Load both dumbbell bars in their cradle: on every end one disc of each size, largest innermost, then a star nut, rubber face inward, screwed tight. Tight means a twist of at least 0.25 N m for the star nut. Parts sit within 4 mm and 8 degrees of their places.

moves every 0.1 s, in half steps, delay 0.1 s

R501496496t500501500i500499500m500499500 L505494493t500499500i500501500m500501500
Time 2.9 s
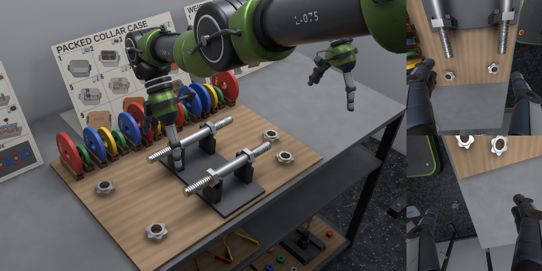C538 R598671517500600500449500586126t500425646i512574647m488574647e624585458 L484671453500600500551500414126t500575645i512426647m488426647e517574404

R493492497502506500500t500509500i500491500m500491500 L501492496502494502500t500491500i500509500m500509500
R478488501506514501500t500512500i500488500m500488500 L495486503503482505500t500488500i500512500m500512500
R454478504515528501500t500511500i500489500m500489500 L484476510506466509500t500489500i500511500m500511500
R428464506521544503500t500510499i500490499m500490499 L473464518509450512500t500489500i500511500m500511500
R407454506526558506500t500511500i500489500m500489500 L468456522513438511500t500489500i500511500m500511500
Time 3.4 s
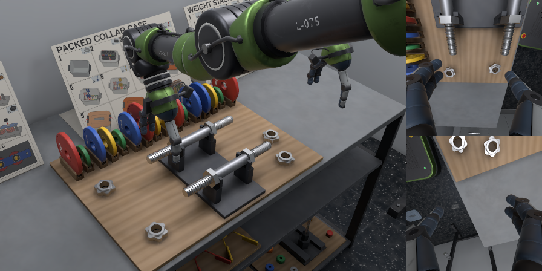C538 R593669518500600504457496590107t500437646i512561647m488561647e623585458 L483669455497600502561503420107t500563646i512439647m488439647e517577402

R397446505526566508500t500511500i500489500m500489500 L463450525515430511500t500489500i500511500m500511500
R394442503525572511500t500512500i500488500m500488500 L461446525516428509500t500489500i500511500m500511500
R394440501522574516500t500511500i500489500m500489500 L461444529516428507500t500489500i500511500m500511500
R396438501518576518500t500511500i500489500m500489500 L461442529517426504500t500489500i500511500m500511500
R400438500515574523500t500511500i500488500m500488500 L462438531521426503500t500489500i500511500m500511500
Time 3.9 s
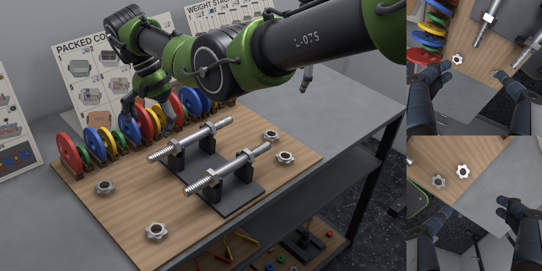C538 R572658520500598522503478598073t500454646i512544647m488544647e619588452 L474659461488599508590514458074t500546646i512455647m488455647e517582396

R399436498512574526500t500512500i500488500m500488500 L464434531523428501500t500489500i500512500m500512500
R401434496509572531500t500512500i500488500m500488500 L465432528526428496500t500488500i500512500m500512500
R400430494505572534500t500512500i500488500m500488500 L465428528527430494500t500488500i500512500m500512500
R402428493502570538500t500513500i500487500m500487500 L465426526531432491500t500487500i500513500m500513500
R406426490501566541500t500504499i500497499m500497499 L464424524535434490500t500496499i500502499m500502499
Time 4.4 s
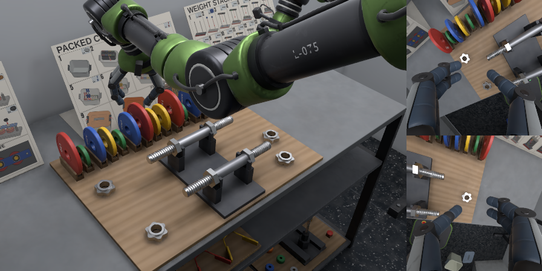C538 R551645520496595530554477581039t500472646i512527647m488527647e616590448 L466646468483597516598516510040t500529646i512472647m488472647e515586391

R410428490497562544500t500513496i500490497m500490497 L466424524536438488500t500491497i500507498m500507498
R424436488497550540500t500503499i500498499m500498499 L471430519534446488500t500495500i500505500m500505500
R440446489497538533500t500511497i500491498m500491498 L481444515528460490500t500492498i500506499m500506499
R463464492497524523500t500499502i500499502m500499502 L488460509519474494500t500485495i500512497m500512497
Rt500504499i500497500m500497500 L495478505512486497500t500500501i500502501m500502501
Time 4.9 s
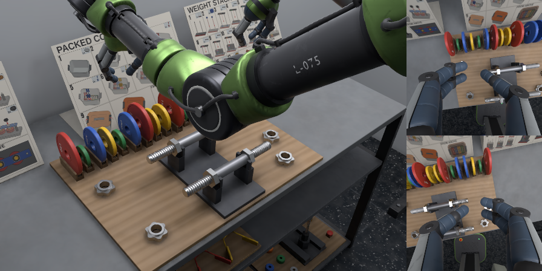C538 R535633518484593532582495556020t500482644i512519645m488519645e614592444 L460634472481594529589503546023t500519645i512480646m488480646e514590385

R493492497t500512495i500491497m500491497 Lt500497499i500504499m500504499
Rt500497501i500501500m500501500 L502496500t500508503i500496502m500496502
R502498500
L503498497
Ri500503501m500503501 Lt500502501
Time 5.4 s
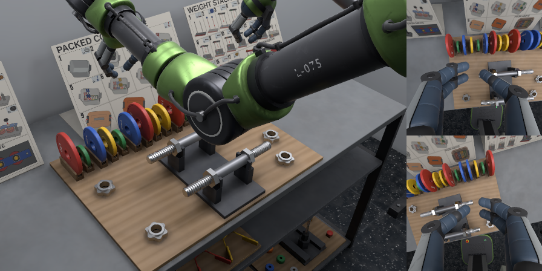C538 R532631518480593532586500552017t500483644i512517646m488517646e614593443 L459631473481593532586500552019t500519645i512482646m488482646e515592384

Ri500501501m500501501
R505498497 L505496497
R507496496
L505496497
hold
hold
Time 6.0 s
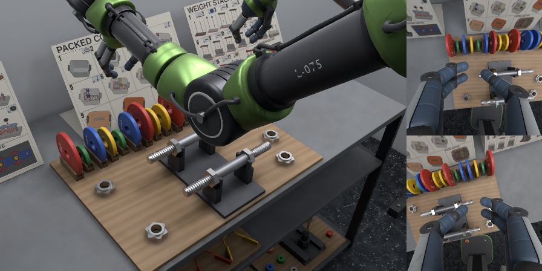C538 R533631518480593532585500552021t500480645i512519647m488519647e614593443 L459631473481593532586500552021t500520645i512482647m488482647e515592384

hold
B502500502
B509499507
B519498515
B530496524
B537496530
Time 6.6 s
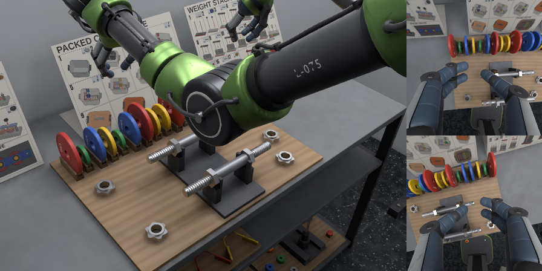C538 R529630518479593532584500554021t500480645i512519647m488519647e611593446 L456630472480592532585500553021t500520645i512482647m488482647e513592385

B542496533
B544496534
B542495534
B536496530
B528497523
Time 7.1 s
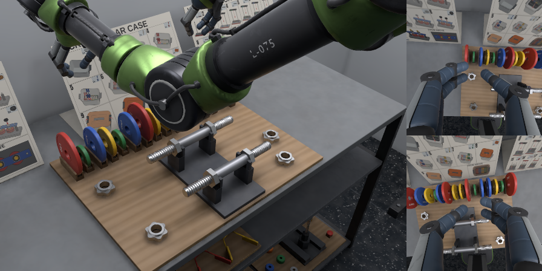C538 R498632527476593529577500563021t500480645i512519647m488519647e590593464 L432631473476593529578500563021t500520645i512482647m488482647e500592391

B519498515
hold
hold
hold
L506496499
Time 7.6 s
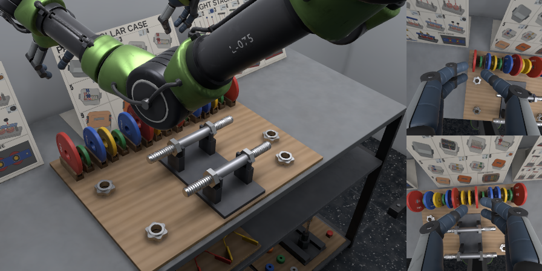C538 R486631528475593528574500567021t500480645i512519647m488519647e581594469 L423631471475593528575500567021t500520645i512482647m488482647e494592393

hold
hold
R498502502
hold
hold
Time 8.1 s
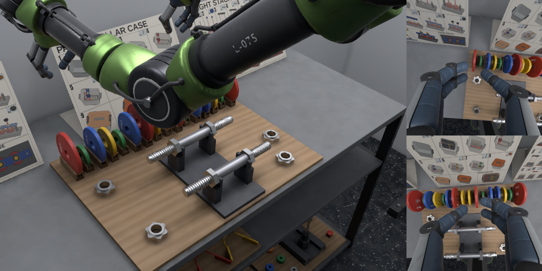C538 R487631528475593528574500567021t500480645i512519647m488519647e581593470 L423631471475593528575500567021t500520645i512482647m488482647e494592393

hold
hold
hold
hold
R502500500
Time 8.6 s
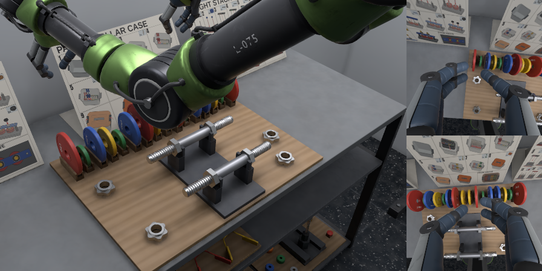C538 R487631528475593528574500567021t500480645i512519647m488519647e581593470 L423631471475593528575500567021t500520645i512482647m488482647e494592393

R504504499e497502503 L504504499e497502503
R503514497e497512503 L503514497e497512503
R503528497e497526503 L503528497e497528503
R504544499e497540503 L503542497e497540503
R502558500e497548503 L502556500e497548503
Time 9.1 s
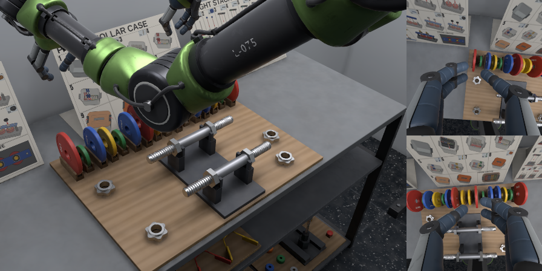C538 R487633528475593528574500567021t500480645i512519647m488519647e581595470 L423633471475593528575500567021t500520645i512482647m488482647e494594393

R502566500e497552503 L502566500e497552503
R502564500e497552503 L502564500e497552503
R504558499e497552503 L504558499e497552503
R504554499e497552503 L504554499e497552503
R504554499e497552503 L504554499e497552503
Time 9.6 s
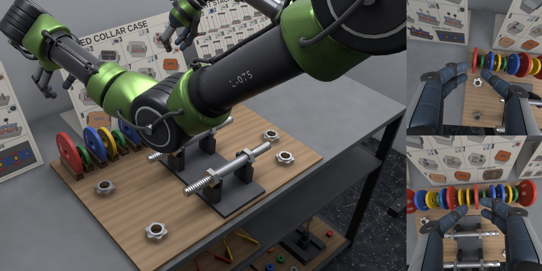C538 R487645528475593528574500567021t500480645i512519647m488519647e581606470 L423644471475593528575500567021t500520645i512482647m488482647e494605393

R504556499e497552503 L504556499e497552503
R502552500e497550503 L504552499e497552503
R502552500e497550503 L502552500e497550503
R502552498e497550503 L502552500e497550503
R503554497e497550503 L504552499e497550503
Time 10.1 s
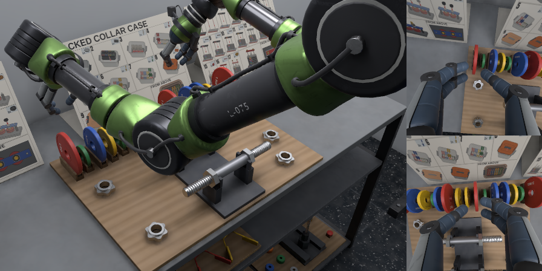C538 R487657528475593528574500567021t500480645i512519647m488519647e581617470 L423657471475593528575500567021t500520645i512482647m488482647e494616393

R503552497e497550503 L504552499e497550503
R504552499e497550503 L504552499e497550503
R502550500e497550505 L502550500e497550503
R502552500e497550505 L502552500e497552503
R502550500e497552503 L502550498e497552503
